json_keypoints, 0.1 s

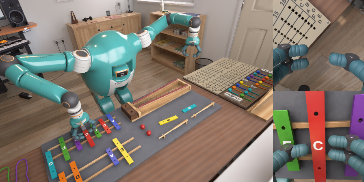R 336 -388 25, 0 6 -100, -9 -99 -6, 27, tips 0 -22 129, 12 22 131, -12 22 131. L 339 469 173, 0 0 -100, -84 -53 0, 28, tips 0 23 129, 12 -22 130, -12 -22 130. Base. Camera 956 -511 662, -66 49 -57, 64 77 -7
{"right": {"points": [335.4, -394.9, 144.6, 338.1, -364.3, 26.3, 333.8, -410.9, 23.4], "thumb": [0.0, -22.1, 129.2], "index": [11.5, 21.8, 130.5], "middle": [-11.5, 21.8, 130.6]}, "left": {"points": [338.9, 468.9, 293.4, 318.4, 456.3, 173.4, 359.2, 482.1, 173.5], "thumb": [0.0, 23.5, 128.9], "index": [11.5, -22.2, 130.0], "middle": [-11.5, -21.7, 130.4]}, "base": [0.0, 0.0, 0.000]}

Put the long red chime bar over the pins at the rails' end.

{"right": {"points": [335.6, -395.7, 139.6, 337.7, -368.2, 21.2, 334.1, -406.8, 18.5], "thumb": [0.0, -18.5, 129.2], "index": [11.5, 16.8, 130.5], "middle": [-11.5, 16.8, 130.6]}, "left": {"points": [338.9, 468.9, 293.4, 318.4, 456.2, 173.4, 359.3, 482.1, 173.4], "thumb": [0.0, 23.0, 129.0], "index": [11.5, -21.7, 130.0], "middle": [-11.5, -21.8, 130.4]}, "base": [0.0, -0.1, 0.000]}
